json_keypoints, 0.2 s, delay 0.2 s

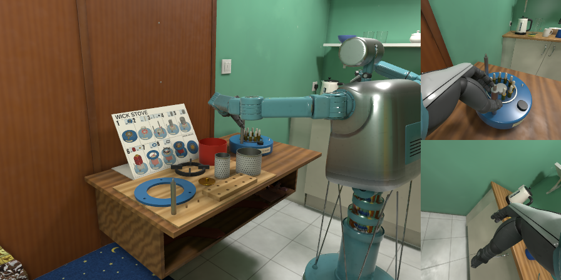R 424 -521 283, 0 0 -100, 88 -48 0, 96, tips 15 -12 123, 21 106 124, 4 106 125. L 576 253 167, -37 -53 -76, -82 57 0, 33, tips 16 -22 124, 21 -71 125, 4 -70 125. Base. Camera -561 1283 538, 77 -56 -29, -58 -81 2
{"right": {"points": [423.4, -521.1, 403.1, 372.6, -493.4, 283.0, 474.5, -548.9, 283.1], "thumb": [15.0, -12.0, 123.1], "index": [21.2, 105.6, 124.3], "middle": [4.0, 106.3, 125.3]}, "left": {"points": [620.2, 316.7, 258.4, 554.3, 268.3, 166.7, 598.2, 238.0, 166.6], "thumb": [15.6, -22.3, 124.2], "index": [21.0, -71.0, 124.9], "middle": [4.2, -70.4, 125.4]}, "base": [0.0, 0.0, 0.000]}

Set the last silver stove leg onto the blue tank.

{"right": {"points": [423.3, -521.0, 403.0, 372.6, -493.3, 282.9, 474.4, -548.8, 283.1]}, "left": {"points": [620.2, 316.6, 276.4, 554.4, 268.1, 184.6, 598.0, 238.0, 184.6], "thumb": [15.2, -22.5, 124.2], "index": [21.2, -70.6, 124.9], "middle": [4.3, -70.9, 125.2]}}
